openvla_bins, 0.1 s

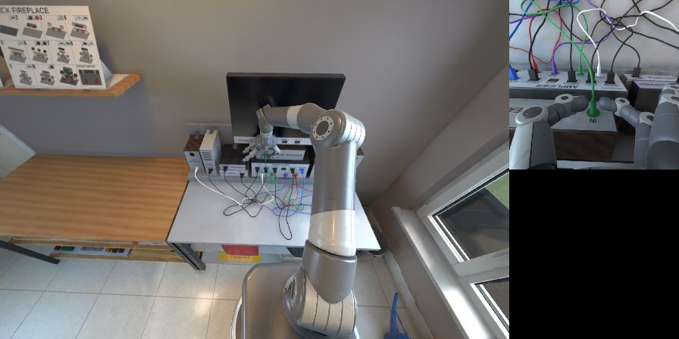R 61 -69 984, 2 62 79, -100 -3 5, 15, tips 0 -21 157, 30 120 161, 0 17 160, -30 125 157. Base. Camera 921, 0 -68 -74

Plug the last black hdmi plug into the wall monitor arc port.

133 132 115 127 138 140 35 128 128 128 128 128 129 128 128 128 128 128 128 128 128 128
